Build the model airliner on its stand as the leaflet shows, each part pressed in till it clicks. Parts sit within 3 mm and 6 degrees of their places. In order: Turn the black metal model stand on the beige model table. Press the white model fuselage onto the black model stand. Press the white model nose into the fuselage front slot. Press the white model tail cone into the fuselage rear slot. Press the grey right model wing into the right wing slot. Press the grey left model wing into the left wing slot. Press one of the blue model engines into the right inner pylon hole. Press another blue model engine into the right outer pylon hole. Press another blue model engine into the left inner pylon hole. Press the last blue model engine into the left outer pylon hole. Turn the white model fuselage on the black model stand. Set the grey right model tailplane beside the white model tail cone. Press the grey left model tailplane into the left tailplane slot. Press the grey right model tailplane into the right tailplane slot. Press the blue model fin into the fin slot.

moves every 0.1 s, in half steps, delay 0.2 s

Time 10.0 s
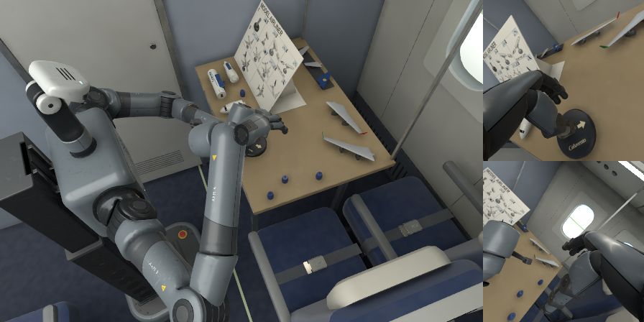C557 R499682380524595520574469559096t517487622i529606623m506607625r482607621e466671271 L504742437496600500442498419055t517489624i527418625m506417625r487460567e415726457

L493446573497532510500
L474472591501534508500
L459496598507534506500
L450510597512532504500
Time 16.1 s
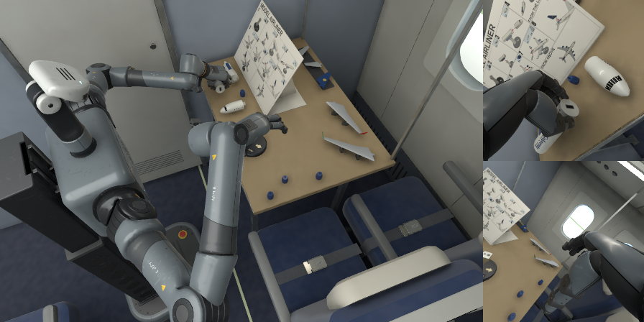C557 R498682380524595520574469559096t517487622i529606623m506607625r482607621e466671271 L457756509491595530405501469032t517477623i526427624m506430624r487458557e348715486

L502490487525530516500
L503486478531536521500
L504482469534540522500
L506478464534540522500
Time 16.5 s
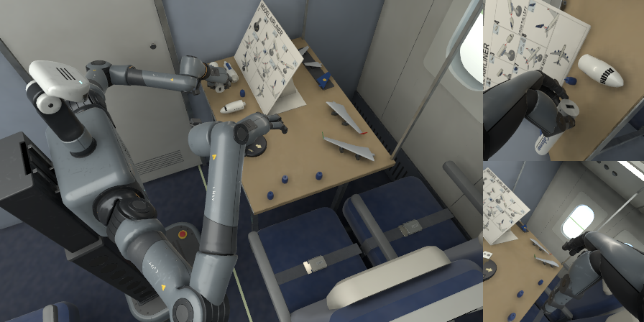C557 R498682380524595520574469559096t517487622i529606623m506607625r482607621e466671271 L457754507489587547401494488032t518477623i526427624m506430624r486458556e349712487

L506476459534540522500
L509476454534540522500
L510476452534540522500
L511474449534540522500
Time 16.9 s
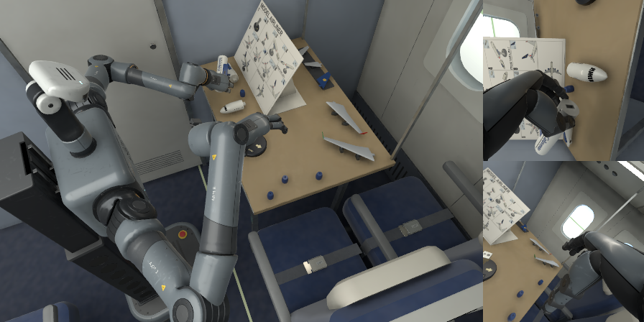C557 R498682380524595520574469559096t517487622i529606623m506607625r482607621e466671271 L459749500494571570404477514032t518477623i526427624m506430624r486458556e353708489

L511474449534540522500
L512474446534540524500
L512474446534540524500
L514474444534540522500
